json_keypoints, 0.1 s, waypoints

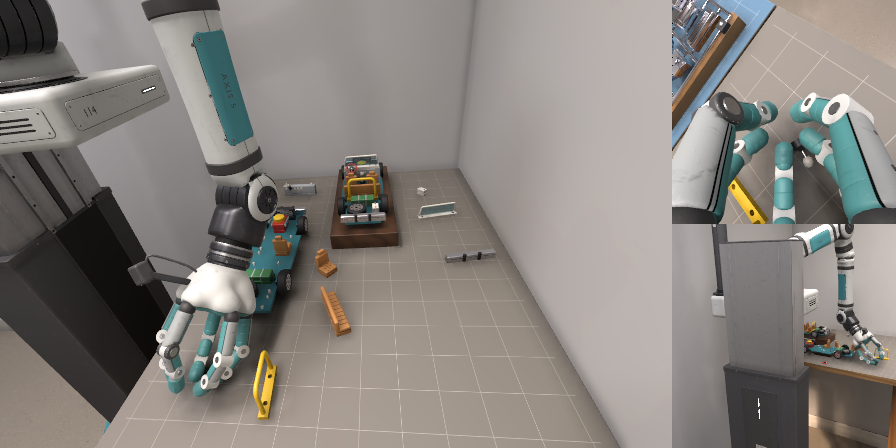R 341 -328 35, -31 -68 -67, 27 61 -74, 30, tips 0 -23 147, 22 -7 147, 13 19 147, -13 19 146, -22 -7 147. Base. Camera 571 -560 406, -6 84 -55, 99 0 -11
{"arm": {"points": [377.3, -247.2, 115.3, 333.8, -343.6, 53.5, 347.4, -313.2, 16.5], "thumb": [0.0, -23.0, 146.8], "index": [21.7, -7.1, 146.5], "middle": [13.4, 18.5, 146.7], "ring": [-13.3, 18.5, 146.4], "little": [-21.9, -7.0, 146.5]}, "base": [0.0, 0.0, 0.000]}

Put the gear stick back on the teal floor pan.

{"arm": {"points": [371.4, -258.4, 119.1, 330.0, -352.7, 50.9, 347.0, -313.2, 11.1], "thumb": [0.0, -27.4, 146.8], "index": [25.9, -8.8, 146.6], "middle": [16.0, 22.1, 146.7], "ring": [-15.9, 22.1, 146.4], "little": [-26.2, -8.7, 146.5]}}
